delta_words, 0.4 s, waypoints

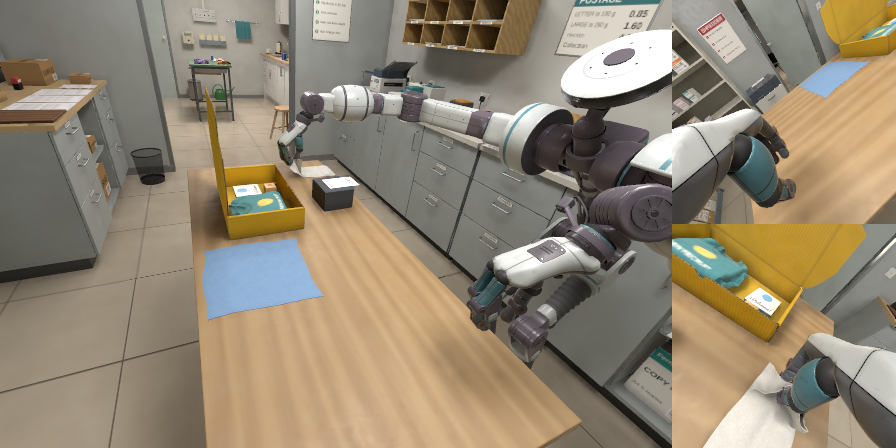R -142 479 1271, 15 99 7, -91 16 -39, 0, tips 20 52 153, 31 66 155, 5 64 156. L 309 400 393, -9 100 -2, 98 9 19, 37, tips 21 -30 153, 30 -87 155, 6 -87 155. Base. Camera 525, 4 52 86, 100 -7 0

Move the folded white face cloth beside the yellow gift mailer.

R left 27 down 6 near 10 tipaway 0 open 1t506538481i497473486m501483491 L right 0t500500500i500500500m500500500 B501500500
